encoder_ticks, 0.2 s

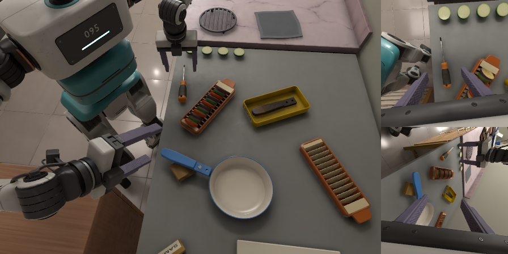R joints 84 55 -68 91 -49 74 35, 489 -122 257, -1 82 -57, 0 57 82, 90. L joints 124 48 -115 136 -69 83 30, 280 204 122, -9 11 -99, 77 64 0, 90. Torso joints 387. Base. Camera 758 -242 798, -36 35 -86, 75 66 -4
3003,2670,1271,3084,1495,2885,2448,90,3462,2594,735,3596,1260,2987,2385,90,387,0,0,2048

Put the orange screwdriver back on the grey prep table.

3004,2671,1271,3084,1495,2885,2448,90,3464,2594,738,3593,1266,2992,2382,90,387,0,0,2048
